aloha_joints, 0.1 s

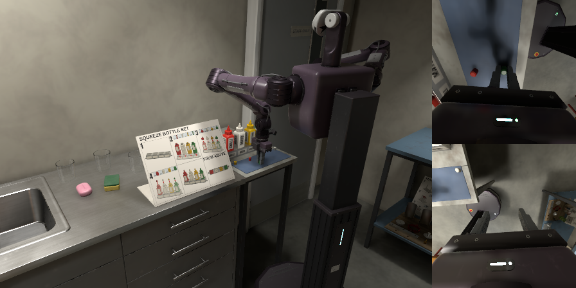R joints 130 53 -132 124 -71 14 -41, 402 -240 207, 0 0 -100, 26 -97 0, 64. L joints 93 31 -128 120 -57 -15 -87, 324 126 25, 0 0 -100, -99 -17 0, 13. Torso joints 872. Base. Camera -947 912 751, 85 -36 -39, -38 -92 1
[1.620, 0.547, -2.228, 2.101, -0.990, -0.264, -1.512, 0.12, 2.268, 0.926, -2.297, 2.160, -1.235, 0.252, -0.708, 0.58, 0.872, 0.000, 0.000, 0.000]

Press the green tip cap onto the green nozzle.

[1.684, 0.536, -2.169, 2.101, -1.051, -0.175, -1.483, 0.07, 2.268, 0.927, -2.297, 2.159, -1.235, 0.252, -0.709, 0.58, 0.872, 0.000, 0.000, 0.000]
